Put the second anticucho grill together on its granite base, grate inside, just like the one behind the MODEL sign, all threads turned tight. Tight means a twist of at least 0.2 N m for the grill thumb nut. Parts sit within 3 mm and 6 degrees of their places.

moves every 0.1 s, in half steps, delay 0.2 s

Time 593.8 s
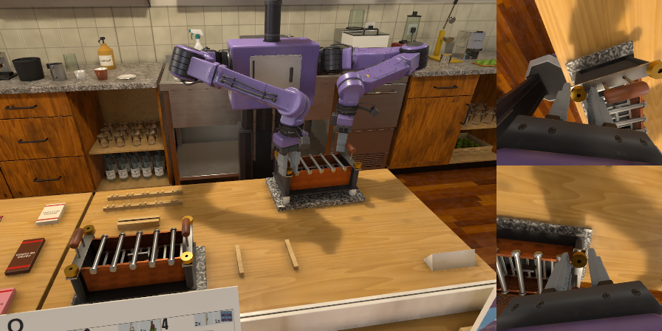C530 R530629461500600500417500444032e454553490 L581629501500600500479500402031e648559548

R500500500500356500500 L500500502500356500500
R500500500502354500500 L500500500500354500500e496476501
R500500500502354500500 L500500500500354500500
R500500500500354500500 L500500500500354500500e494480499
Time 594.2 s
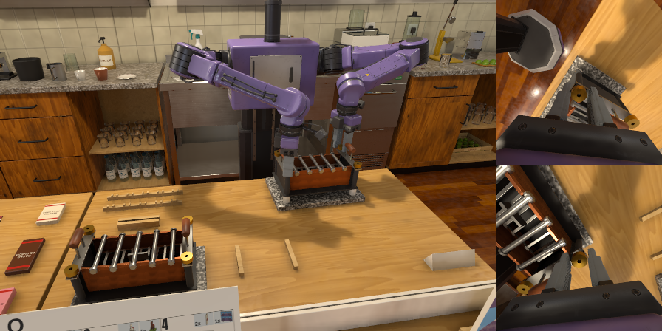C530 R530630461500600500503500400032e454551490 L581629501500600500571500430031e647554548

R500500500500356500500 L500500500500356500500
R500500500500354500500 L498500500500356500500e494476499
R500500500500354500500 L500498500498354500500
R500500500500354500500 L500498500498354500500e490472501
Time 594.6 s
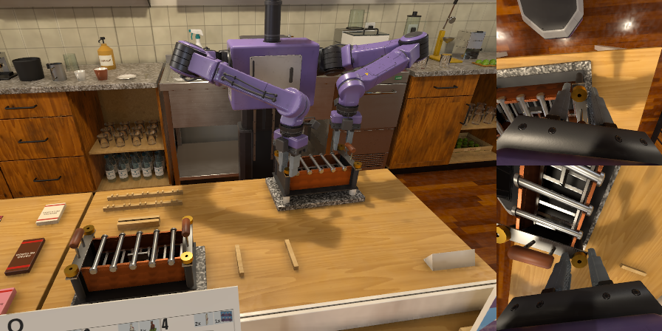C530 R530630461500600500580500440032e455550491 L581630501500600500599500512031e646550548

R498500500500364500500 L500500500500362500500
R500498500500406500500 L500500502500404502500
R500498500500452500500
hold
